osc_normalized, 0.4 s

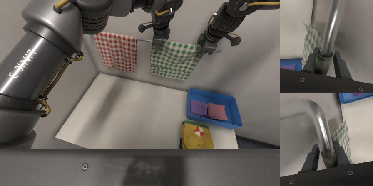R 607 -317 426, 41 -12 -90, -87 25 -43, 33. L 667 -105 427, 41 -11 -90, 87 -24 43, 34. Base. Head 0 56. Camera 120 0 758, 56 0 -83, 0 -100 0

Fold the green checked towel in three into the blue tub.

[-0.045, 0.016, 0.100, 0.000, 0.000, 0.000, 0.41, -0.042, 0.013, 0.089, 0.000, 0.000, 0.000, 0.40, 0.000, 0.000, 0.000, 0.000, 0.000]
